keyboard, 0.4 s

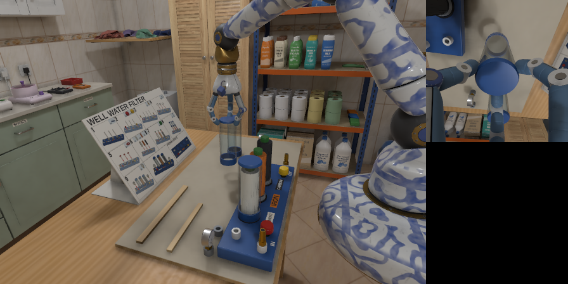R 36 293 826, 0 100 0, -73 0 69, 50, tips 0 -34 146, 29 17 146, -27 16 146. Base. Camera 1308, -2 41 91, 100 4 0

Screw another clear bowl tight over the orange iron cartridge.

> d17 r80 s51 q31 x15
